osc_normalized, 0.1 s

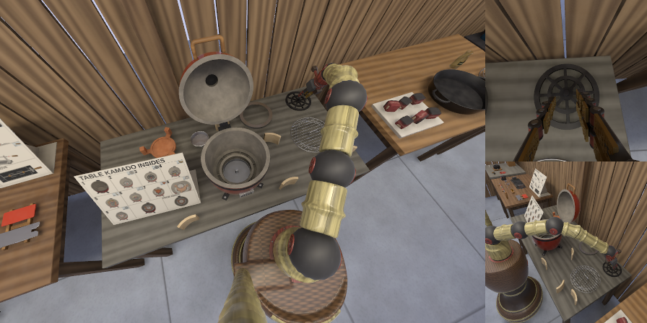R 911 -254 82, 43 12 -90, 26 -97 0, 40. Base. Camera 44 184 933, 45 -3 -89, -6 -100 0

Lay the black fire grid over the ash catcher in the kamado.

[0.029, 0.006, -0.040, 0.000, 0.000, 0.000, 0.40, 0.000, 0.000, 0.000]
